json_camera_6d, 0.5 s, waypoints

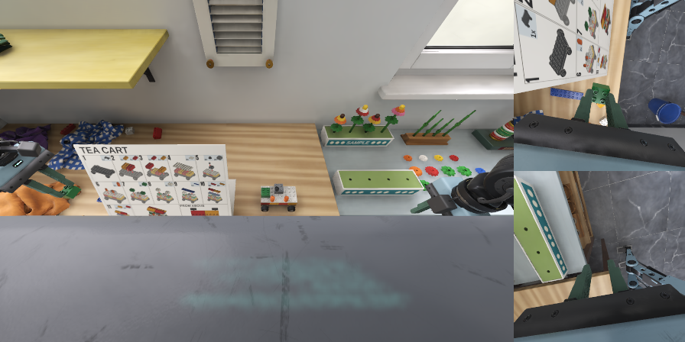R 438 125 455, -1 55 84, 1 84 -55, 30. L -526 46 462, 16 59 79, -15 81 -57, 25. Base. Head 0 57. Camera 622, 0 -54 -84
{"right": {"position": [0.438, 0.125, 0.455], "rotation": [1.000, -0.004, 0.011, 0.009, 0.838, -0.546], "gripper": 0.030}, "left": {"position": [-0.526, 0.046, 0.462], "rotation": [0.976, 0.031, -0.216, -0.152, 0.806, -0.572], "gripper": 0.025}, "base": [0.000, 0.000, 0.000], "head": [0.001, 0.994]}

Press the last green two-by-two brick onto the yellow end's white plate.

{"right": {"position": [0.438, 0.125, 0.455], "rotation": [1.000, -0.003, 0.011, 0.009, 0.838, -0.545], "gripper": 0.030}, "left": {"position": [-0.342, 0.029, 0.420], "rotation": [0.983, 0.072, -0.169, -0.161, 0.784, -0.600], "gripper": 0.010}, "base": [0.000, 0.000, 0.000], "head": [0.002, 0.992]}
